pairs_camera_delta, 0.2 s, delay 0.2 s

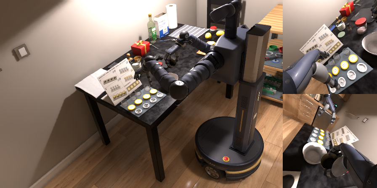R 233 -235 1848, 0 89 45, -89 21 -41, 52, tips 16 13 125, 21 80 125, 4 80 125, -13 75 121, -28 75 109. L 26 -89 1630, 15 78 61, 61 42 -67, 96, tips 15 12 123, 21 -106 124, 4 -106 125, -13 -107 122, -28 -104 102. Base. Camera 1875, -15 -78 -61

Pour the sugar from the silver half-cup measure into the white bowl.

R: position x=-64 y=+39 z=-36 rotation rx=+3.8 ry=-7.7 rz=-5.0 grip=-15 thumb thumb_x=+1 thumb_y=+23 thumb_z=-4 index index_x=-1 index_y=-13 index_z=-1 middle middle_x=+0 middle_y=-8 middle_z=-1 ring ring_x=+0 ring_y=-1 ring_z=+0 little little_x=+0 little_y=+0 little_z=+0 | L: position x=+0 y=+0 z=+0 | base forward=+0 left=+0 turn_left=+0.0
